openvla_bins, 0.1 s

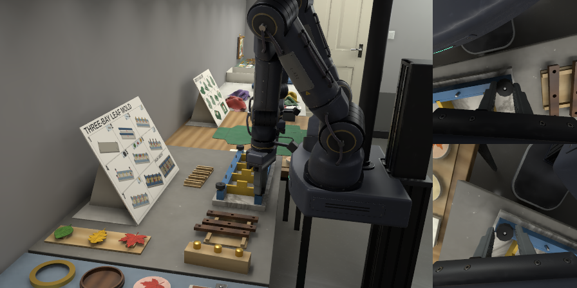R 208 18 1586, -4 95 31, 30 31 -90, 36. L 128 130 1232, -3 95 31, -48 26 -84, 27. Base. Camera 570, 3 -95 -31

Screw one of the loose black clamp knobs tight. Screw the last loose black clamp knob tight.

128 128 128 128 128 128 83 128 128 128 129 129 128 86 128 128 128
